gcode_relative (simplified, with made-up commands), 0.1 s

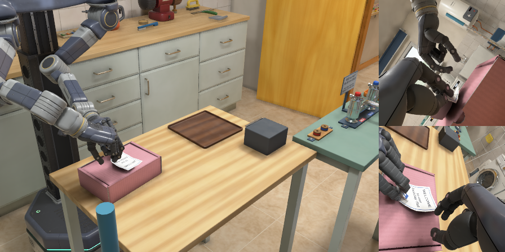R 660 -199 128, 4 9 -100, 37 92 9, 21, tips 15 29 125, 24 65 126, 6 64 125, -9 41 66, -21 39 59. L 584 -140 99, 82 4 -57, -54 39 -75, 0, tips 17 -46 122, 26 -47 125, 8 -51 124, -10 -43 56, -22 -42 51. Base. Camera 1469 -687 741, -61 63 -48, 71 70 1

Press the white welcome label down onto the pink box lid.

T2 G91 G1 X-0.4 Y0.4 Z2.9 A-0.1 B0.1 C-0.4 S0.0
T2 M100 (middle) -0.4 -1.1 0.3
